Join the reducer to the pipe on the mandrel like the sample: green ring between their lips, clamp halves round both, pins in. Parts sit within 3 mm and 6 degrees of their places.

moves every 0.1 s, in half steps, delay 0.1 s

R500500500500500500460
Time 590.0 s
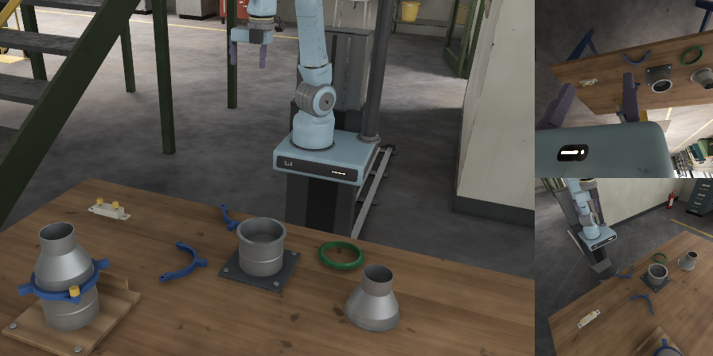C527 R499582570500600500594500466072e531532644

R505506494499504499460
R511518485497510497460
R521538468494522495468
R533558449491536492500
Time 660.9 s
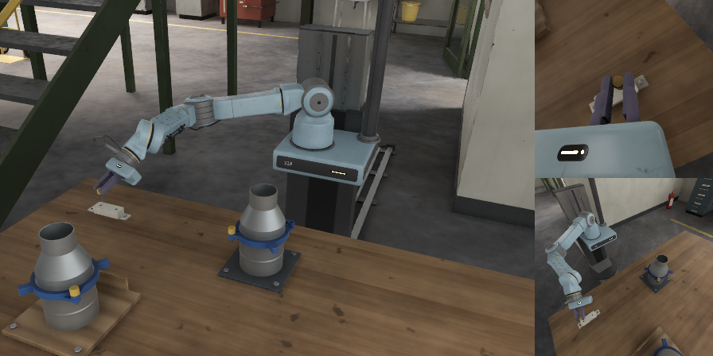C527 R395655529444550434424500565015e447639641

R594480483e500496500
R605486483500502500500e501498493
R607486481e503494481
R610486481e505490477
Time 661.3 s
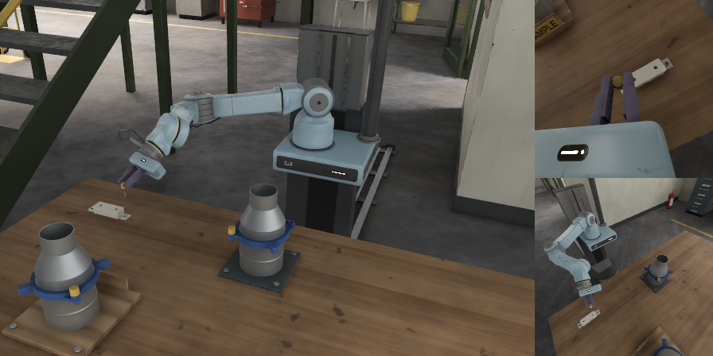C527 R414650526443550434424500566015e447636641

R612486481e507490469
R608488483e508486464
R610484481e511480458
R610488481e514480453
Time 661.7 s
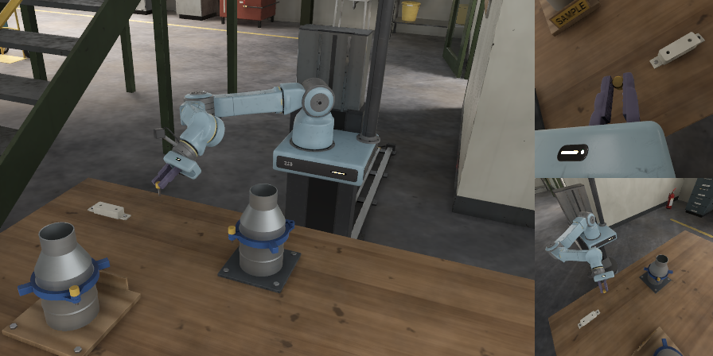C527 R437647522443550435425500566015e448634635

R609484478500502500500e517480443
R605488474
R605486469e531474428
R606486462e538478421
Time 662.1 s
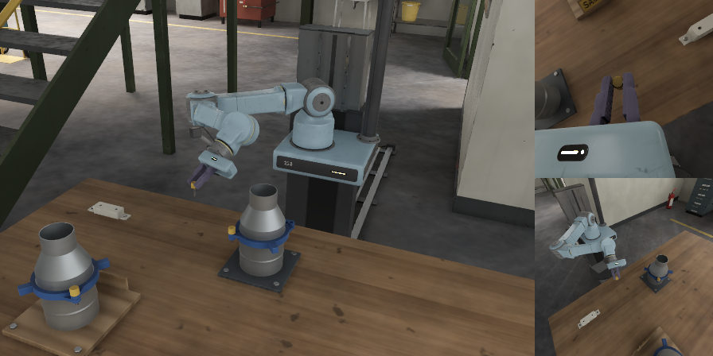C527 R460644518442550435425500566015e452629623

R602486458e543474420
R601486455e550472419
R603488453e559478415
R601482452e564472418
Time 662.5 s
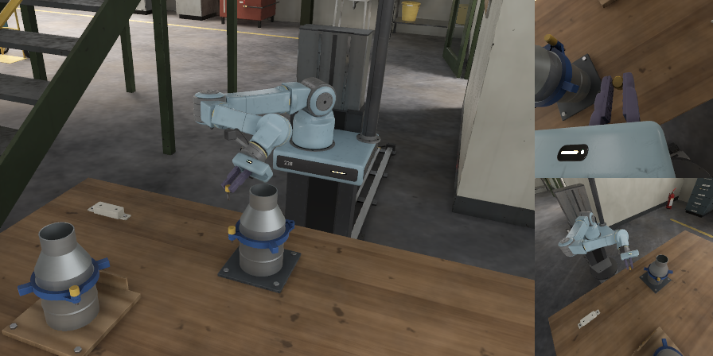C527 R483641509442550435425500566015e461624606

R601486452500502500500e569474422
R601486455e576478423
R601484455e575484430
R593486458e577484437
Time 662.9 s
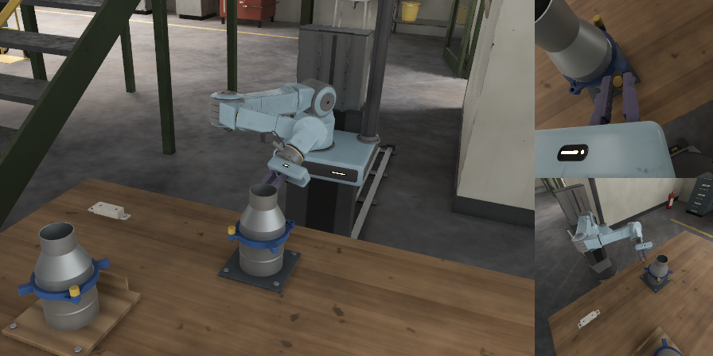C527 R505638499442550436426500567015e476619589

R586488460e576484444
R564492472e558490461
R537494483e534494477
R517498491e515500489
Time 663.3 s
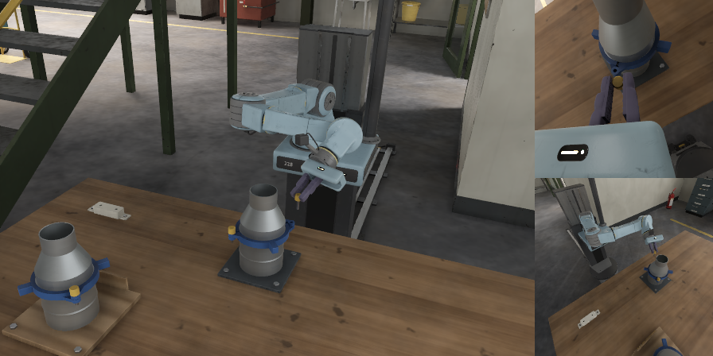C527 R523635491441550436426500567015e491616577

hold
hold
hold
R491500492
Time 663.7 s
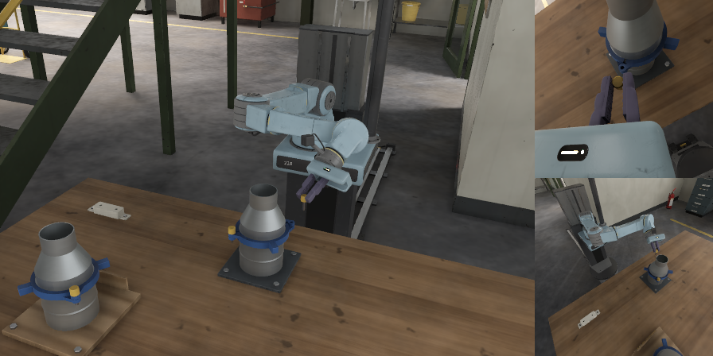C527 R525635490442550436426500567015e493616576

R482502481
R470504470
R467504467e500516497
R475506474
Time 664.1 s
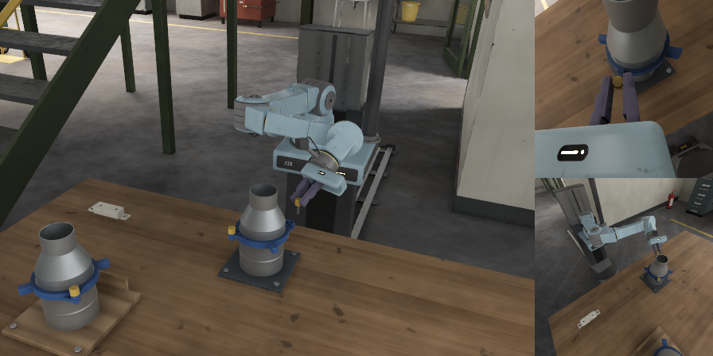C527 R521635485442550436426500567015e493617576

R487510485
R495514493
R499516499
R500516500
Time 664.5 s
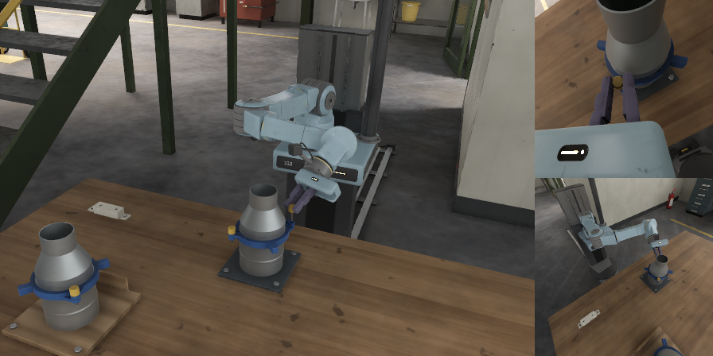C527 R518638482442550436426500567015e493619575

R500516500
R500520500
R500522500
R499520501
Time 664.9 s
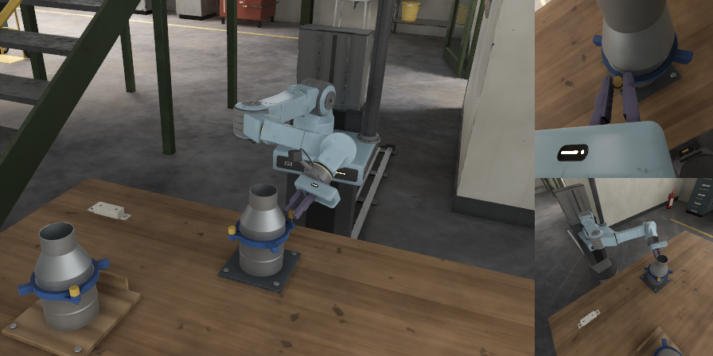C527 R518642482442550436426500567015e492621575

R499516501e497518500
R500510500e503510497
Re501504499
hold
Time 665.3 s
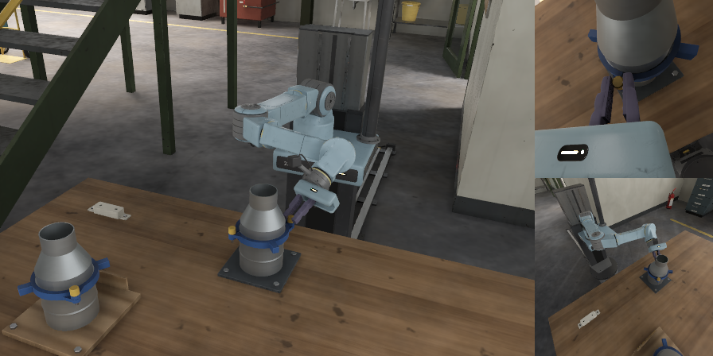C527 R518644482442550436426500567015e492624575

hold
hold
R497500506501498499500
R495498512501494499500
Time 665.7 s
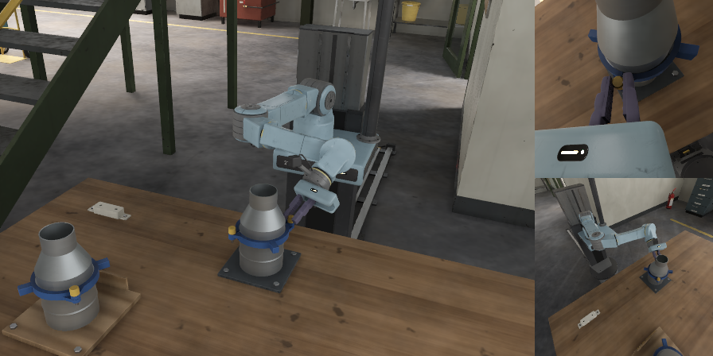C527 R518644482442550436426500567015e492624575

R488496519500488500500
R484496523500484500500
R477496525500482500500
R473498524500482500500
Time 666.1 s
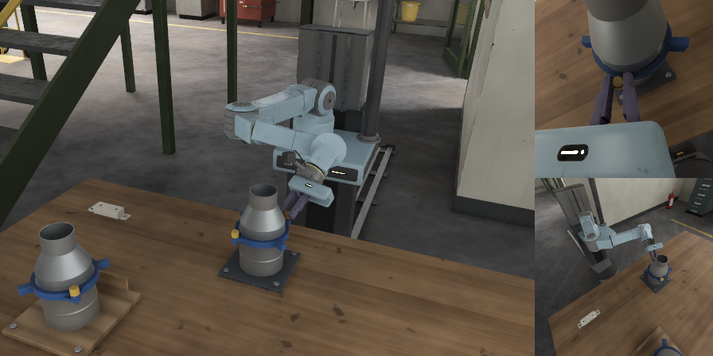C527 R515644487448550431420500560015e486624580

R473500521500482500500e454512539
R471502517500482500500e458516537
R475502512500486500500
R481502509500492500500
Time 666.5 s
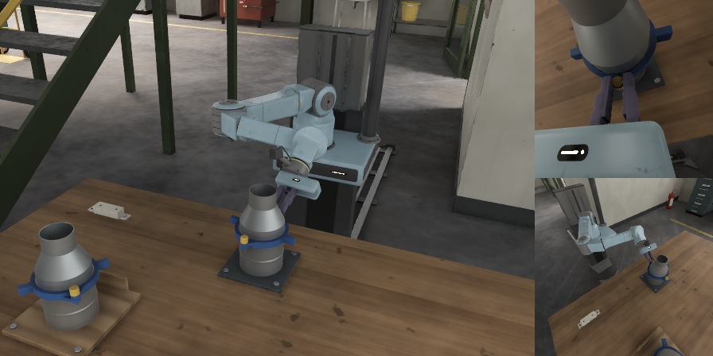C527 R509644491458550424413500549015e476625588

R492504503500496500500
hold
hold
hold
R500498500500500500510
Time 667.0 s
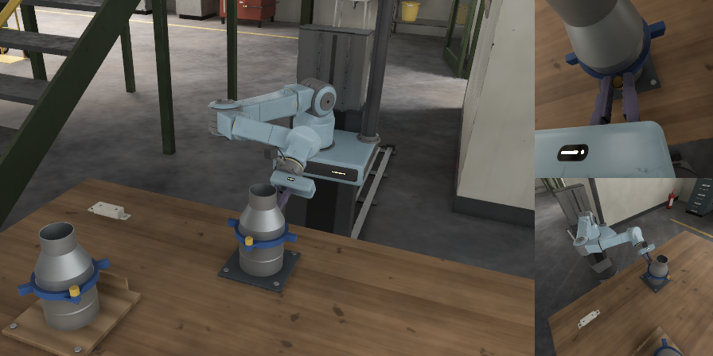C527 R508644492460550423411500546015e473626591

R500498500500500500503
hold
R499500501
R500496506
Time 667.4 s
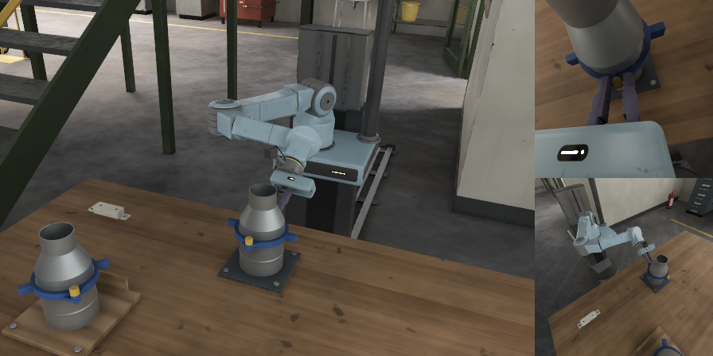C527 R508644492460550423411500546018e473626591

R503490511
R508484521
R513476531500500500503
R516468542500500500532e491476513
